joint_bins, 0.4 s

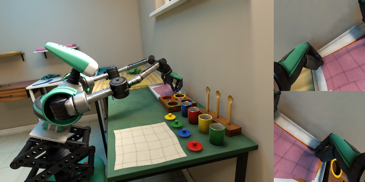R joints 124 -3 -75 30 60 -73 36, 816 -16 820, -1 1 -100, 100 -4 -1, 0, tips 15 32 124, 23 45 124, 5 45 124, -13 47 121, -28 49 109. L joints 122 22 -75 47 67 -70 23, 826 177 820, 1 0 -100, -100 5 -1, 0, tips 16 -35 124, 17 -49 125, 4 -45 125, -12 -47 121, -27 -49 109. Torso joints 30. Base. Camera 377 -1005 1189, 16 94 -31, 97 -20 -11

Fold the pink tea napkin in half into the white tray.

128 125 128 122 128 130 125 0 128 128 128 128 128 128 128 128 128 128 128 128 128 128 128 128 126 128 125 128 129 127 0 128 128 128 128 128 128 128 128 128 128 128 128 128 128 128 128 128 128 128
